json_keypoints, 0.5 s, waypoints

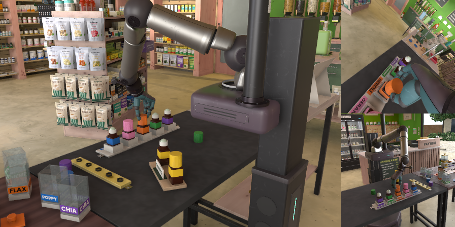R 576 -61 115, 0 1 -100, 14 -99 0, 35, tips 15 21 124, 24 71 126, 7 70 125, -10 43 56, -22 42 51. Base. Camera -442 946 582, 62 -73 -30, -76 -65 0
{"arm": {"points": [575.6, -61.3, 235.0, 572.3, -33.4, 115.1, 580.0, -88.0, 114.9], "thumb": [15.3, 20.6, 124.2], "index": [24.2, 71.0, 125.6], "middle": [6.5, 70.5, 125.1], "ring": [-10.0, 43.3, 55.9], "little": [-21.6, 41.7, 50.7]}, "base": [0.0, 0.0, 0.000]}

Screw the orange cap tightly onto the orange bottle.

{"arm": {"points": [576.8, -57.3, 233.9, 594.5, -47.8, 113.9, 560.0, -67.4, 113.9], "thumb": [16.6, 34.4, 121.3], "index": [23.1, 62.8, 123.8], "middle": [6.3, 65.1, 123.4], "ring": [-10.1, 42.7, 56.3], "little": [-21.2, 41.7, 50.6]}, "base": [-0.2, 0.0, 0.000]}
